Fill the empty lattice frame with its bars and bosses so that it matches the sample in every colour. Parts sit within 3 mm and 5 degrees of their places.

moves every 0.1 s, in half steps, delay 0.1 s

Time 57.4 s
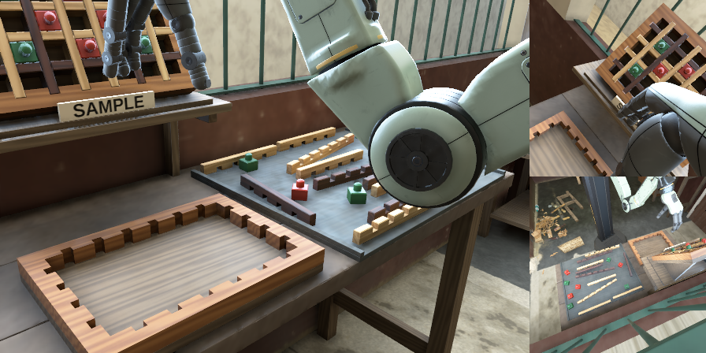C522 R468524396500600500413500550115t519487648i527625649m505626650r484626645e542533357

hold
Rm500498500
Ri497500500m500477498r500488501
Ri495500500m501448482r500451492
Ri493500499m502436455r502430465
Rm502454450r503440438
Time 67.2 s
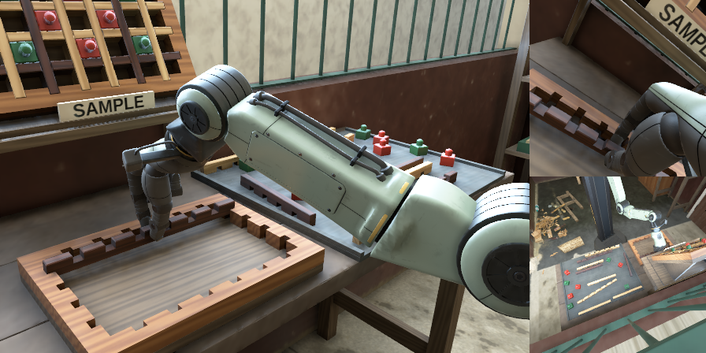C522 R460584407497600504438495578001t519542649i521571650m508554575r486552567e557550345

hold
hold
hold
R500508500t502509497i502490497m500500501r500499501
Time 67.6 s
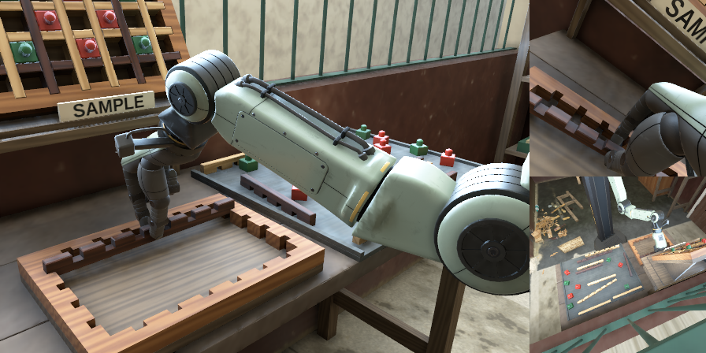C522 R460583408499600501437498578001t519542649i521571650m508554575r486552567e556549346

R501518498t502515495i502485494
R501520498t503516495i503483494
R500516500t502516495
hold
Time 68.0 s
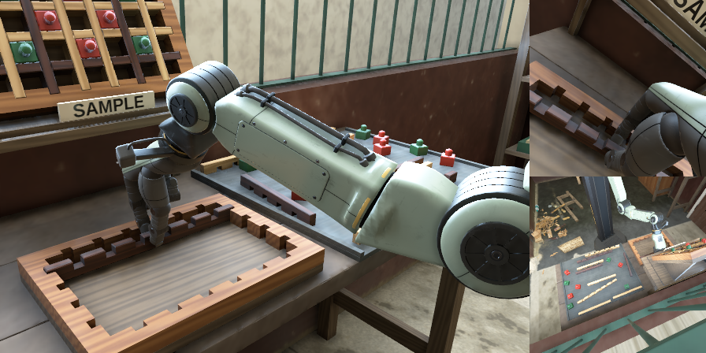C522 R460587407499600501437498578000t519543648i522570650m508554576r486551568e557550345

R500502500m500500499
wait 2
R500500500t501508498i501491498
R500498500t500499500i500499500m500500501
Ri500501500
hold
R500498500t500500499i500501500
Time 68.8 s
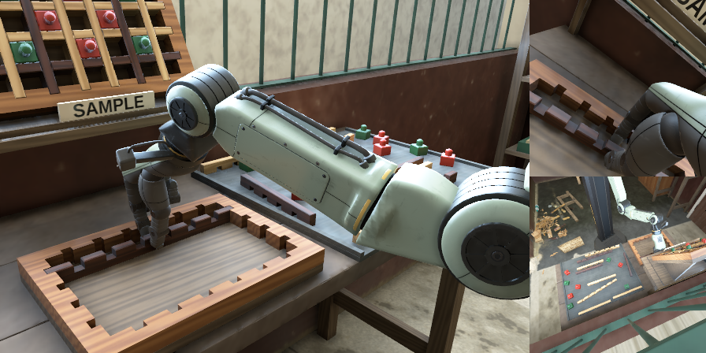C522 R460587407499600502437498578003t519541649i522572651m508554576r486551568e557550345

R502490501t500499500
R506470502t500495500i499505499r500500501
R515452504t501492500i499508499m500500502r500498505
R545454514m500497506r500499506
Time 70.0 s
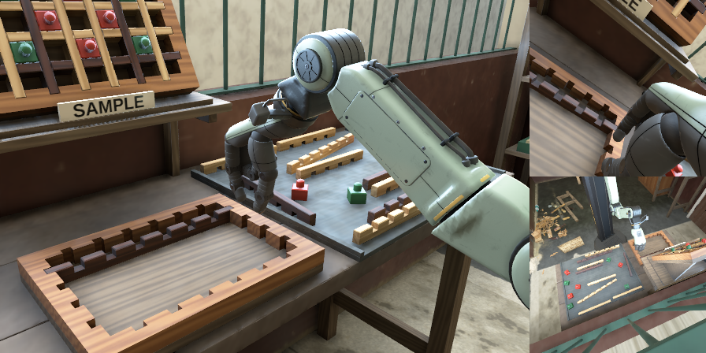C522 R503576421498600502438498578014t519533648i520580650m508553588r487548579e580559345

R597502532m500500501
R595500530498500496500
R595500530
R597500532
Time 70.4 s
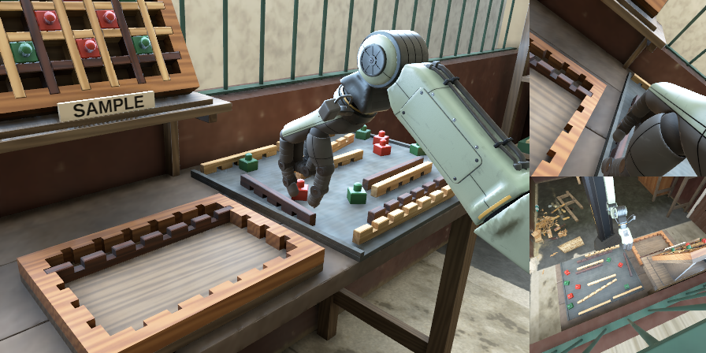C522 R524576428499600501438499578014t519533648i520580650m508552589r487548579e589561344

R598502530
R596500529
R595500530
R595502530
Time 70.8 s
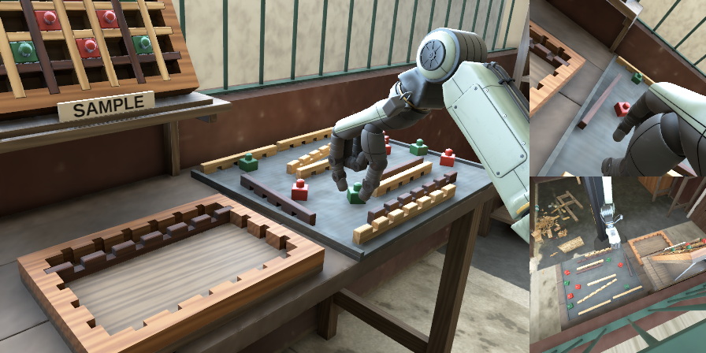C522 R546576434499600501438499578014t519533648i520580650m508552589r487548579e596563344

R595504530498502499500
R592510528
R583518526
R559526518
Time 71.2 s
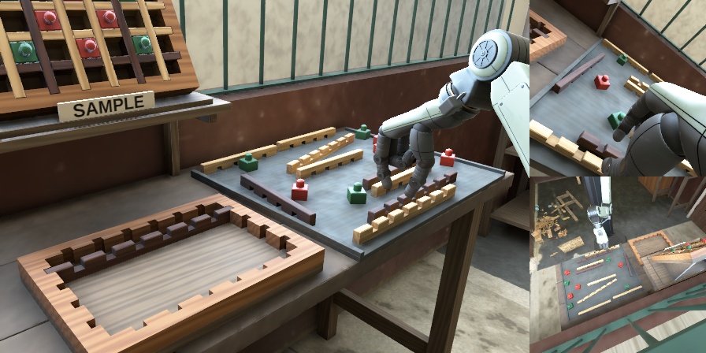C522 R566579441499600500438499579014t519533648i520580650m508552589r487548579e602563345

R534528511
R512520504
R502506501
R500500500
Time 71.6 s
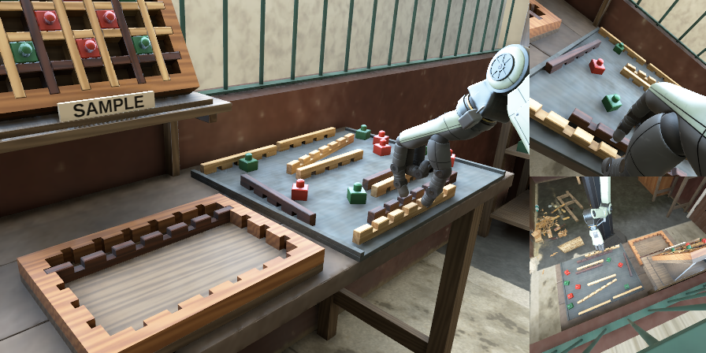C522 R571583442499600500438500579014t519533648i520580650m508552589r487548579e603563344

hold
R500502500t500501500i500499500
R500514500t500504500i500495500
R500528500498498499500
R500528500t500504500i500495500
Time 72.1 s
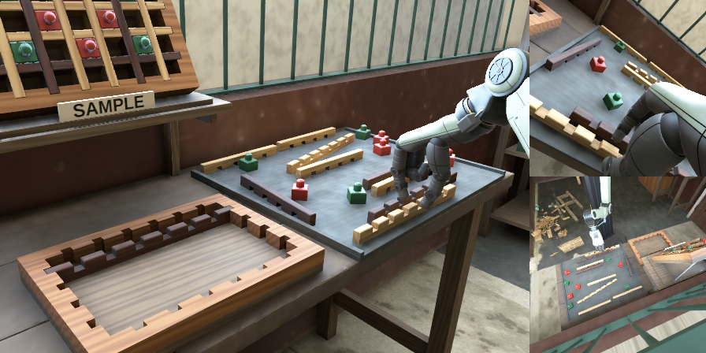C522 R571586442500600499438500578010t519536648i521576650m508552589r487548579e603563344

R500520500t500503500i501495500
Rt500503500i500501500
R500502500t500503500i500502500
Rt500504500
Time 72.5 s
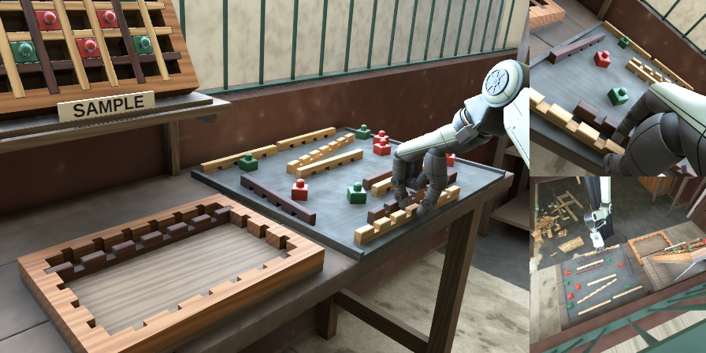C522 R571589442500600499438501578005t520539648i521575650m508553589r487548579e603563343

hold
Rt500504500
Rt500504500
Rt500504500
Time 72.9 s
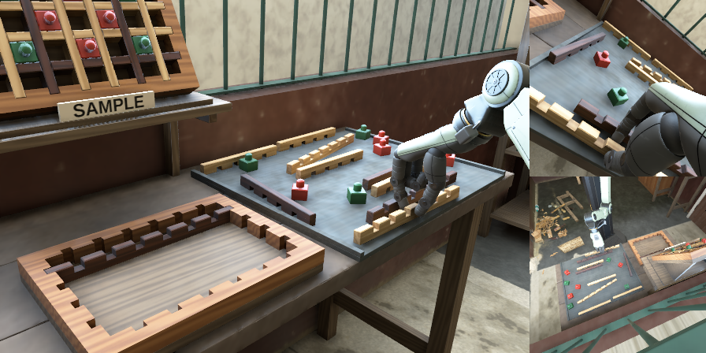C522 R571589442500600499438501578001t520543649i521575650m508553589r487548579e603563343

Rt500499500i500499500
Rt500503499i500495499m500500499r500500499
Rt501506498i501492498m500500496r500500496
hold
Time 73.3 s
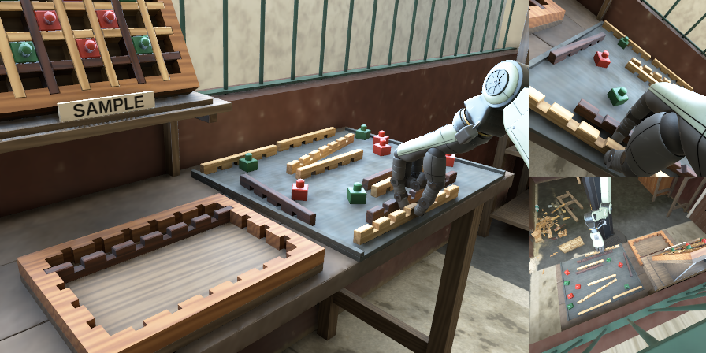C522 R571589442500600499438501578000t520544648i521573650m508553588r487548578e603563343

Rt500507498m500500496r500500496
Rm500500496r500500497
Rm500500496r500500497
R500496500m500500496r500501497
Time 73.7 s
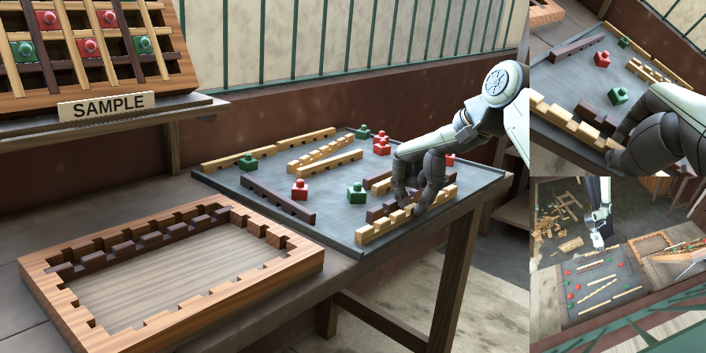C522 R571589442500600499438501578000t519544648i521573650m508553583r487548573e603563343

R500488500
R500466500t501507498m500500496r500501497
R500444500
R500434500m500500497r500501497
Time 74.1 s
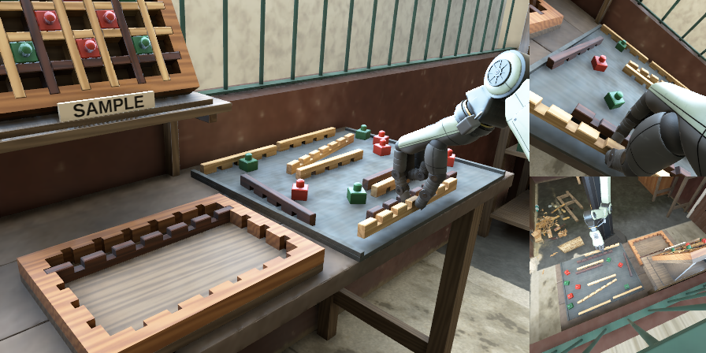C522 R571582442500600500438500578000t519544648i521573650m508553578r487550570e603563345

R500436500m500501497
R500462500
R500488500r500501499
hold
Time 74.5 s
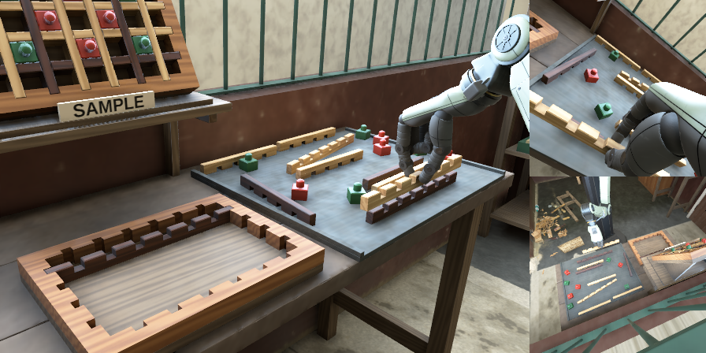C522 R571573442500600500438500578000t519544648i521573650m508554576r487551568e602561350

hold
R477500487502500501500
R452500473505500504500
R432500463506500505500
R420500456506500505500
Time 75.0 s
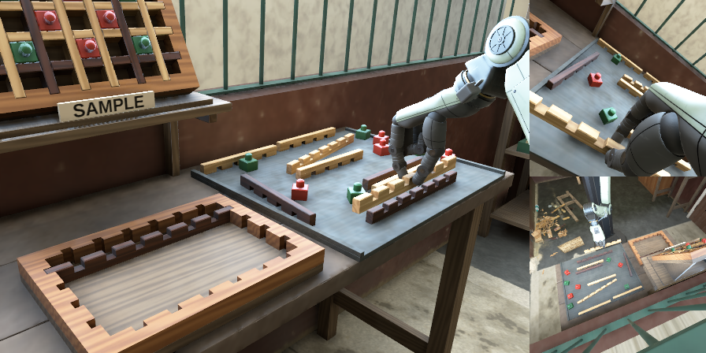C522 R564573439499600502438498578000t519544648i521573650m508554575r487551567e600563344

R415502452506500505500
R415502452508500506500
R414500451507500508500
R414500451507500508500
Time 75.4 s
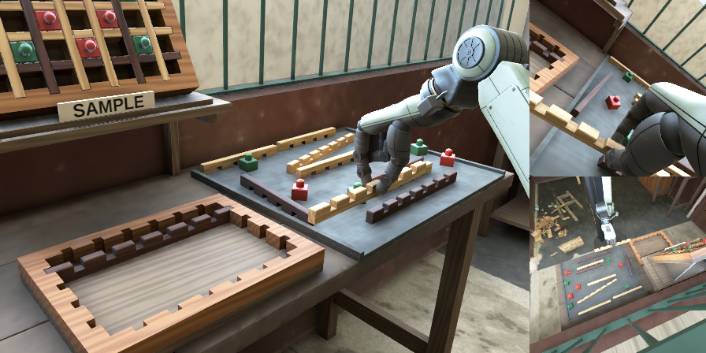C522 R545573428495600507438491578000t519545648i521573650m508554575r487551567e598565335

R415502452507500508500
R415502452507500508500
R414500454507500508500
R415502452508500506500
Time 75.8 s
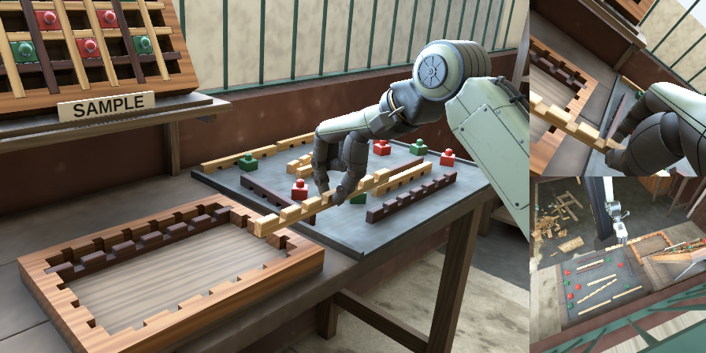C522 R525573418490599513439484578000t519545648i521573650m508554575r487551567e597565330

R415502452508500506500
R414502451507498508500
R413500453507498508500
R414502454507500508500
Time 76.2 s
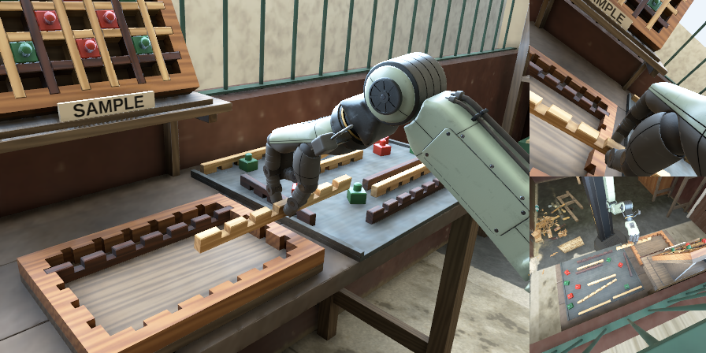C522 R506574407486597518440477576000t519545648i521573650m508554575r487551567e593565328

R415502452507500508500
R415504452507500508500
R419506455507500508500
R426512458505498506500
